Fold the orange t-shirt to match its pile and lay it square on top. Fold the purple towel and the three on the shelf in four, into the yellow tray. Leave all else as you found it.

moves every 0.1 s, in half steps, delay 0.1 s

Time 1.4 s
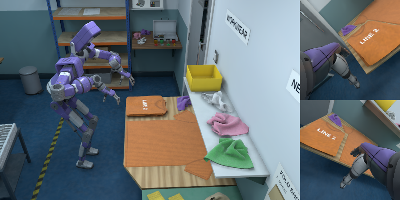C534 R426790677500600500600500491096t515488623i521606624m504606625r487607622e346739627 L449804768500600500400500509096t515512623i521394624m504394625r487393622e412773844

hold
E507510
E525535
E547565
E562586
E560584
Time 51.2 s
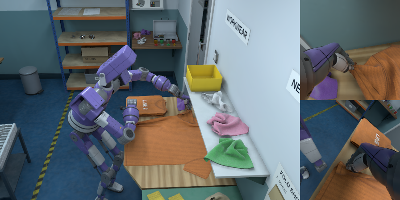C534 R465828661501597476495524597000t514541624i521548625m503547625r487547622e462792577 L585822700522594474408511463000t515460625i522448626m504455624r487453622e486763737

R497508510498500500500 L503528532496492502500
R499506508 L502524526496494502500
R500504504498500500500 L501514516
hold
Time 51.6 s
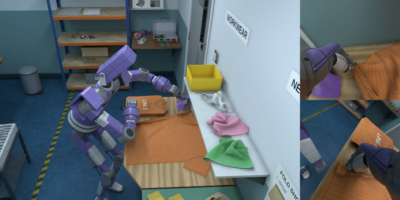C534 R464829663501597475495525597000t514541624i521548625m503547625r487547622e463792580 L585827705521594472409508459000t515460625i522448626m504455624r487453622e486764737

hold
R498500500
L500500500
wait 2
R500498500 L500492496502500498500
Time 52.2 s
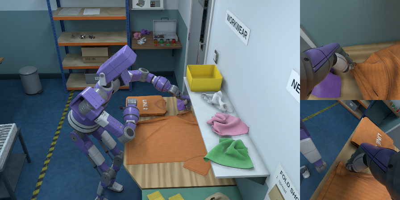C534 R464829663501597474495526596000t514541624i521548625m503547625r487547622e463792580 L586828706521594472409508459000t515460625i522448626m504455624r487453622e486764737

R500496500502502500500 L497484492504502498500
R500494498504502500500 L497478488506504497500
R502494496504500500500 L497476486508506497500
R502492496504500500500 L496474480508508497500
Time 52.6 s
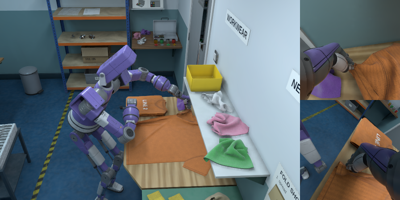C534 R464829663501597476495524597000t514541624i521548625m503547625r487547622e462792579 L585825704522594474409511461000t515460625i522448626m504455624r487453622e485763737

R502492496504500500500 L498470476510508497500
R501492494504500502500 L498468472510508497500
R501492492506500501500 L497468468510508495500e506488499
R501492492506500499500 L497468462510508495500
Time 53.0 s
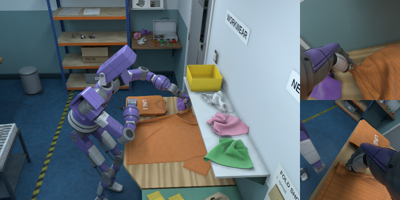C534 R465827662501598479495521598000t514541624i521548625m503547625r487547622e462792577 L584819699523595480407515467000t515460625i522448626m504455624r487453622e486761738

R501494492506500499500 L496468456512510495500
R501494490508500501500 L495470448514514495500
R501492486510500501500 L497470444516516495500
R501494484512500501500 L496468434516516495500
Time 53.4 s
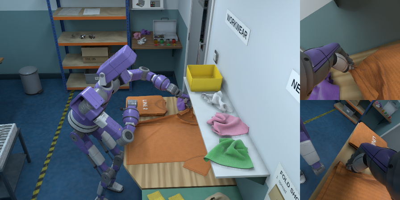C534 R465825660501599484495516599000t514541624i521548625m503547625r487547622e461792574 L584812690525596486405522476000t515460625i522448626m504455624r487453622e487761737

R500494482512500501500 L497466422516518495500
R502494478512500501500 L498468412516520495500
R502494478512500501500 L498474412516520495500
R502498478514502501500 L498480410518520494500
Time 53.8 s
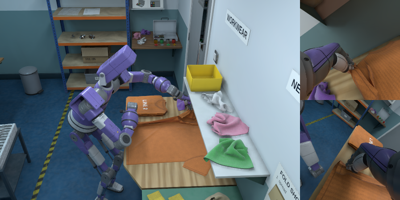C534 R465824656500600493495507600000t514541624i521548625m503547625r487547622e458793566 L583805674528596494404527492000t515460625i522448626m504455624r487453622e492764731

R500498478514502501500 L500490412516520495500
R500502478512500501500 L501500414512522499500e534516451
R500504478510500501500 L503510417508522503500e532512451
R502506478510500501500 L503518419508522505500e530514447
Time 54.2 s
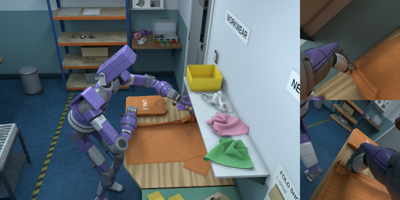C534 R465824652500600502495498600000t514541624i521548625m503547625r487547622e452794558 L583804656529596499405529509000t515460625i522448626m504455624r487453622e499769721

R502506478510500501500 L503524419507520507500e527516443
R500508480510500499500 L502528426507520507500
R500510482510500499500 L502530430506520505500
R501510484510500501500 L503530438506518503500
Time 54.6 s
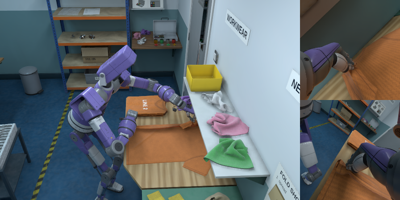C534 R466825648500600510495490599000t514541624i521548625m503547625r487547622e447795552 L584809640524597501406523525000t515460625i522448626m504455624r487453622e505772709

R503510484508500501500 L503530444505518506500
R501512484506500501500 L504534449505516506500
R501512486506500501500 L504534455502512504500
R501512488 L503536462502510504500
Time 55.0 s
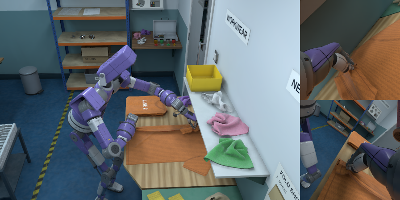C534 R466828645499599515495485599000t514541624i521548625m503547625r487547622e442795547 L584816628521598502409519537000t515460625i522448626m504455624r487453622e508775700

R501510490504500500500 L503538464500510504500
R499512490504500500500 L501538470500508504500
R499512492504500500500 L502536474500508502500
R499512492 L502534476502508502500
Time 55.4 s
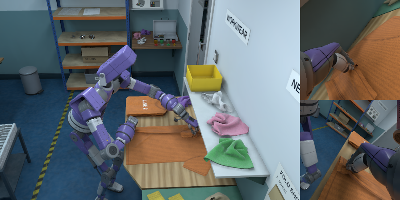C534 R466830643499598518495482598000t514541624i521548625m503547625r487547622e439795545 L585824621518598501411516543000t515460625i522448626m504455624r487453622e509777692

R499510494504500500500 L500532480502506502500
R499508494 L501528484500506502500
R502506496 L501526488
R502504498 L501516494
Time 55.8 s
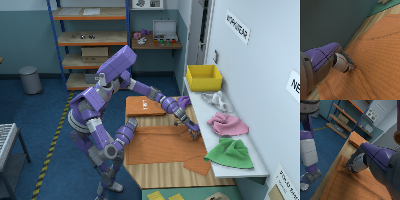C534 R466832641499598520495480598000t514541624i521548625m503547625r487547622e437795543 L585830617517599501413514547000t515460625i522448626m504455624r487453622e509779687

L500504496500502500500
L500500500e504492502
hold
hold
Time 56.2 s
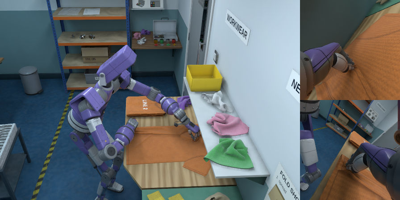C534 R466832641499598520495480598000t514541624i521548625m503547625r487547622e437795543 L585832617517599501413514548000t515460625i522448626m504455624r487453622e509779686

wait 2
R500498500t506539478i497477487m502489493 L500498500t506459476i496528485r500499500
Rt504525488i499492496m501499497r499508501 L500496500t503473487i497516493m501500498r499493501
R500496500t501498498i501511500m500513500r499521502 Lt501500498i499496499m500485501r499484501
R500496500t500477501i500522500m500524501r500522500 L500496500t500517500i501484499m500480501r499477500
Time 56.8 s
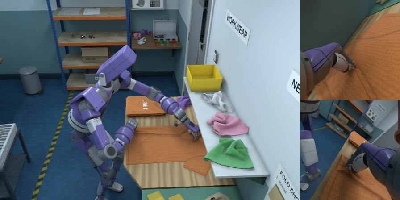C534 R466832641499598520495480598000t515541624i521549625m504548625r487549622e437795543 L585831617517599501413514548000t514460624i520447626m504454624r487451622e509778686

R500496500t500473501i499524499m501520500r501519499 L500496500t499521500i503482499m500477501r500483499
R500496500t500479501m501517500r501511498 L500496500t499519500i502485499r501491499
R500496500t500493500i499507500m500507500 L500496500t500507500i501495500m500493500r501497499
R500496500 L500496500t501500500m500499500
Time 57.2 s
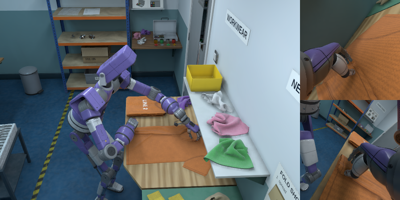C534 R466831641499598520495480598039t515519624i521574625m504572625r487574622e437795543 L585830617517599501413514548034t515478624i521428625m504430625r487430622e509778687

R500496500 L500496500i500501500
R500496500t500501500 L500496500
hold
hold
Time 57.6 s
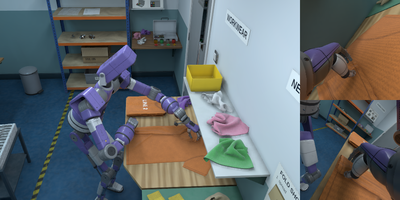C534 R466831641499598520495480598043t515518624i521576625m504575625r487576621e437795543 L585830617517599501413514548034t515478624i522429625m504428625r487429621e509778687

hold
R500494500 L500494500
R502488500 L500490500
R502484500498500500500 L500486500
R502484500498502500500 L498488500
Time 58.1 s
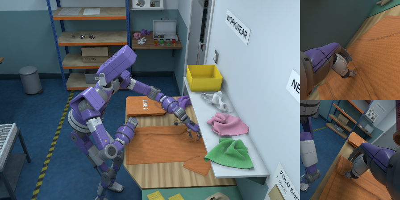C534 R466829641499598520495480598042t515518624i521576625m504575625r487576621e437794543 L585828617517599501413514548034t515478624i521429625m504428625r487429621e509777687

R502484500498502500500 L498486502
R502484500498502500500 L496486502
R502482500 L496484502
R504482500496500500500 L496484502
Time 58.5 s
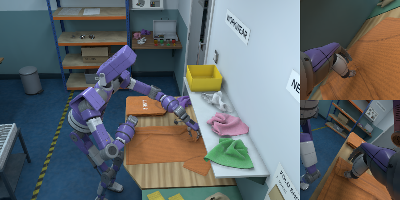C534 R466826641499598519496481598042t515518624i521576625m504575625r487576621e439793543 L584826617517599501413514548034t515478624i521429625m504428625r487429621e510777688

R504482498496502500500 L496484502
R504482498496502500500 L494484503
R504482498496502500500 L492486503
R504484498496502500500 L492486503
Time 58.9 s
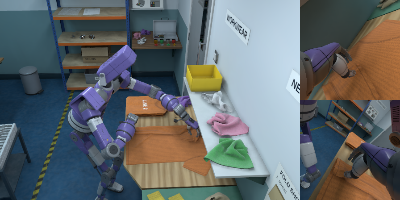C534 R467822641499599516498484599042t515518624i521576625m504575625r487576621e441792543 L583822617517599501413514548034t515478624i521429625m504428625r487429621e510776690

R504486498496504500500 L490486505500500502500
R506488495498508500500 L490486505
R505490492496514500500 L489488507500502504500
R507492485496520500500 L487488509500504504500
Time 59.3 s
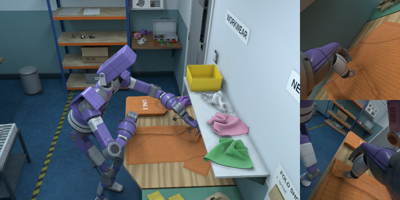C534 R468819640500599514501486599042t515518624i521576625m504575625r487576621e443791543 L581819618516599501413514548034t515478624i521429625m504428625r487429621e510775692

R508492477496524502500 L485488511501506506500
R509492469496524502500 L481488514501506506500
R509492461496524502500 L477488516501506506500
R510492455494526501500 L473488516501504506500
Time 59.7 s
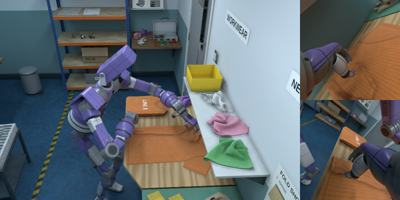C534 R470817635501599511517489598042t515518624i521576625m504575625r487576621e440790540 L578817621513599501415510551034t515478624i521429625m504428625r487429621e510774696

R512492449494526501500 L471488519501504506500
R513492443494526503500 L468488519499506506500
R515494437494528503500 L466490521501506506500
R514494433494528503500 L464490519501506508500e493486533
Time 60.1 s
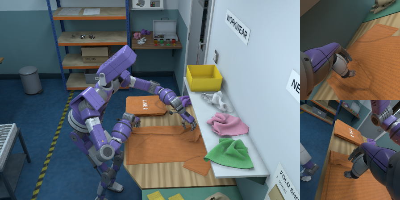C534 R472816625501600507535493594042t515518624i521576625m504575625r487576621e434788534 L572814624509600500416507554034t515478624i521429625m504428625r487429621e508772702

R514496427494528503500 L459492518501506508500e493486533
R514496427496528502500 L459492516501506506500
R514498425494530501500e455466462 L457496512501506508500
R514498425494530501500 L455496508499506508500
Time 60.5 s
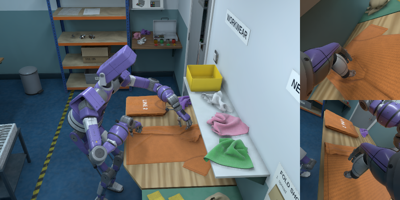C534 R475815612500600504551497586042t515518624i521576625m504575625r487576621e425782525 L565813628505600500418504557034t515478624i521429625m504428625r487429621e506770709

R513498423494532501500 L450498502499512506500
R510500425498534502500 L450500498500518504500
R509500423498536502500 L445500491500526502500
R513500415498540500500 L437502485500530502500
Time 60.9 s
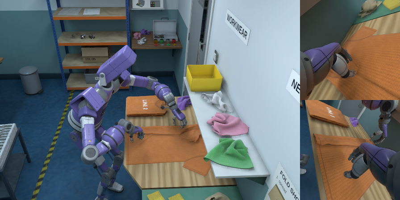C534 R478814594500600500571500570042t515518624i521576625m504575625r487576621e414775519 L553812629501600500423501564034t515478624i521429625m504428625r487429621e504770713

R512500411500540500500 L428500480500532500500
R512500407500540500500 L424502477500532500500
R512500403500540500500 L419502473500532502500
R512500407498538500500 L423502473500530502500
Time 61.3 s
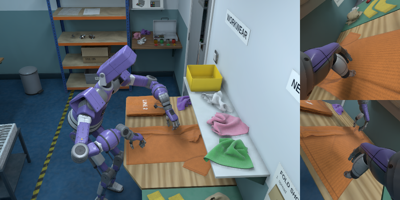C534 R480814576500600500588500547042t515518624i521576625m504575625r487576621e402767515 L539812625501600500439501579034t515478624i521429625m504428625r487429621e502770716

R507500439498524500500 L450500480
L481500492500506500500
hold
hold
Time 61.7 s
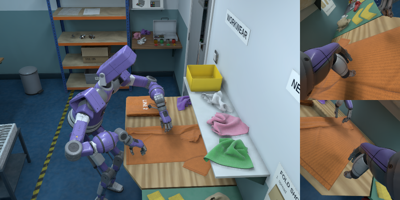C534 R481814563500600500595500531042t515518624i521576625m504575625r487576621e396762513 L528812621501600500451500587034t515478624i521429625m504428625r487429621e502771716

R500500500
hold
R502500478500510500500 L481502494500508500500
R507500441500526500500 L448502480500520500500e503500494
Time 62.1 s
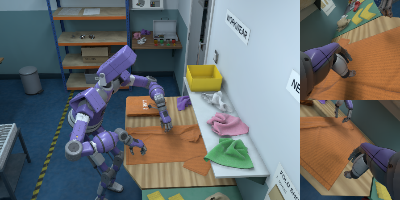C534 R481814563500600500595500531042t515518624i521576625m504575625r487576621e397762513 L528812621500600500451500587034t515478624i521429625m504428625r487429621e502771716

R509502415500536500500 L423502469500528500500
R510500405500540498500 L414502463500532500500
R508500409500540498500 L414504463500532502500
R507500415500540500500 L417502467500530502500
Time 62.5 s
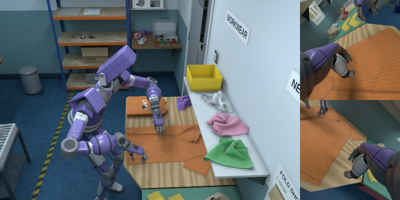C534 R483814546500600500600500506042t515518624i521576625m504575625r487576621e392757513 L513813615501600500469500595034t515478624i521429625m504428625r487429621e503772713

R505500419500540500500 L419502467500530500500
R503500423498536500500 L423504469500530500500
R502502430498534500500 L425504468500530502500
R500502430500534500500 L425504466500530502500
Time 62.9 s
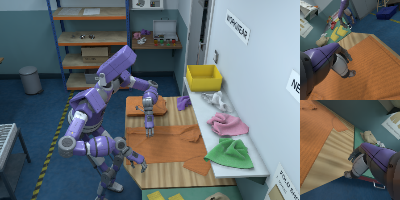C534 R484814529500600500598500479042t515518624i521576625m504575625r487576621e389753512 L496814608500600500491500600034t515478624i521429625m504428625r487429621e504777707

R498504432500534500500 L427504466500528500500
R498504434498532500500 L427504466500528500500
R497504438498532500500 L429504466500528500500e507514443
R497504442500532500500 L431504466500526500500e507512443
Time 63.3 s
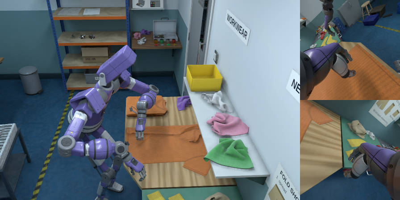C534 R484815515500600500590500456042t515518624i521576625m504575625r487576621e389753512 L481814601500600500512500599034t515478624i521429625m504428625r487429621e505781697

R495504444500532500500 L433504468500526502500
R495504448498530500500 L435504468500526502500
R496506452498530500500 L439504469500524500500
R496506456500528500500e510504499 L441504473500524500500
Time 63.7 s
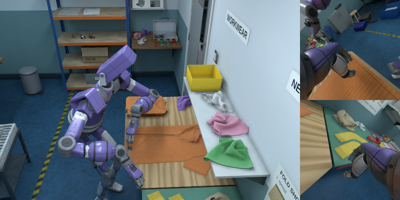C534 R483816505499600500579501439042t515518624i521576625m504575625r487576621e389754512 L468815595500600500528500596034t515478624i521429625m504428625r487429621e506784684

R496504458500526500500e510504499 L444504475500524500500
R496502458498526500500e510504499 L446502475500522500500
R497504464498524500500 L448504476500518502500
R497504466500522500500 L450502478498516502500
